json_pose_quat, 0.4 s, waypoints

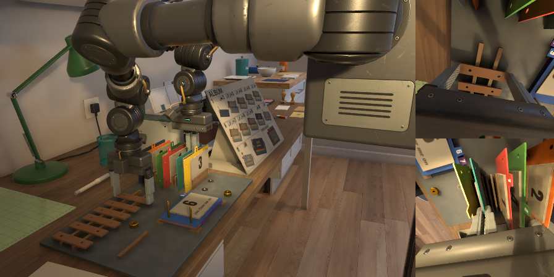R 512 -80 99, 0 0 -100, 100 6 0, 5. L 581 115 30, 0 0 -100, -100 -6 0, 99. Base. Camera 9 701 422, 48 -83 -29, -87 -49 -2
{"right": {"position": [0.512, -0.080, 0.099], "rotation": [0.000, 0.684, 0.730, -0.001], "gripper": 0.005}, "left": {"position": [0.581, 0.115, 0.030], "rotation": [0.002, -0.728, 0.685, 0.000], "gripper": 0.099}, "base": [0.000, 0.000, 0.000]}

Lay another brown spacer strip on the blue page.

{"right": {"position": [0.512, -0.080, 0.169], "rotation": [-0.001, 0.685, 0.729, 0.000], "gripper": 0.000}, "left": {"position": [0.531, 0.125, 0.073], "rotation": [-0.001, -0.729, 0.685, 0.000], "gripper": 0.088}}
